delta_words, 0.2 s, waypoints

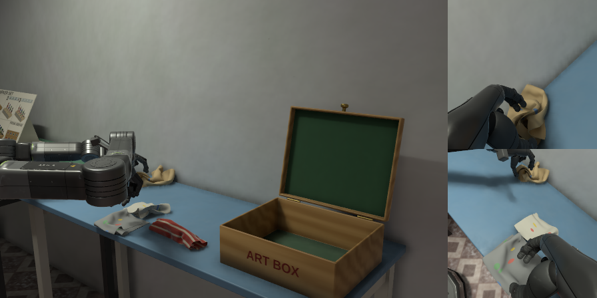R -340 521 1393, -32 93 -17, 31 27 91, 43, tips 15 18 124, 24 76 125, 6 76 125, -10 40 66, -21 39 59. L -350 564 1810, 38 88 27, -73 47 -51, 56, tips 15 -11 124, 24 -82 125, 6 -82 125, -9 -41 66, -21 -39 60. Base. Camera 615, 0 25 97, 100 1 0

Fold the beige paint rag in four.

R right 4 up 11 away 4 tipaway 4 cw 1 tipleft 2 open 2t500500500i500501500m500501500r500500500l500500500 L right 6 down 12 away 3 tipaway 0 open 1t501500500i500500500m500500500r500500500l500500501
